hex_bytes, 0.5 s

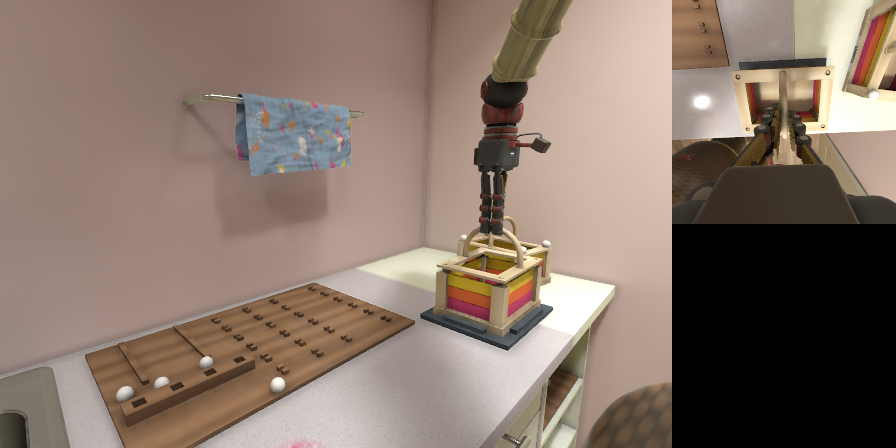R 339 143 747, 0 100 1, 74 -1 67, 11. Base. Camera 351, 0 18 98, 100 1 0

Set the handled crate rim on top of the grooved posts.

7F87FC86D8067F97FFCDB800800800
